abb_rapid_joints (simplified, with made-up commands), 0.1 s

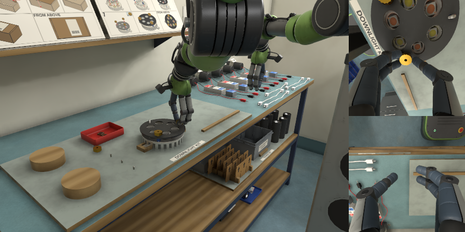R joints 32 -19 106 -34 -66 -118, 302 -427 132, -1 0 -100, -8 100 0, 36, tips 0 -27 146, 12 26 147, -12 26 147. L joints -46 -2 81 -23 -46 -144, 395 -59 79, -1 1 -100, 94 -35 -1, 20, tips 0 19 145, 12 -18 147, -12 -18 147. Torso joints 834. Base. Camera -129 582 425, 60 -70 -38, -76 -65 0
T_ROB_R: MoveAbsJ [32.0,-18.7,106.2,-34.5,-65.6,-118.3], v10, fine, tool0;
T_ROB_R: g_MoveTo 36.3;
T_ROB_R: Set_thumb [0.0,-27.2,145.7];
T_ROB_R: Set_index [11.5,26.1,146.6];
T_ROB_R: Set_middle [-11.5,26.3,146.6];
T_ROB_L: MoveAbsJ [-45.7,-1.6,81.4,-22.5,-45.7,-143.8], v10, fine, tool0;
T_ROB_L: g_MoveTo 20.4;
T_ROB_L: Set_thumb [0.0,19.2,145.3];
T_ROB_L: Set_index [11.5,-18.4,146.5];
T_ROB_L: Set_middle [-11.5,-18.2,146.5];
Set_torso [834.4];
Set_base [0.0,0.0,0.0];

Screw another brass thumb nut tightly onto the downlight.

T_ROB_R: g_MoveTo 36.5;
T_ROB_R: Set_thumb [0.0,-27.8,145.7];
T_ROB_R: Set_index [11.5,26.0,146.6];
T_ROB_R: Set_middle [-11.5,26.7,146.8];
T_ROB_L: MoveAbsJ [-45.6,-1.6,81.5,-22.5,-45.7,-143.8], v10, fine, tool0;
T_ROB_L: g_MoveTo 23.6;
T_ROB_L: Set_thumb [0.0,20.6,145.4];
T_ROB_L: Set_index [11.5,-19.7,146.5];
T_ROB_L: Set_middle [-11.5,-19.6,146.5];
Set_base [0.1,0.1,0.0];
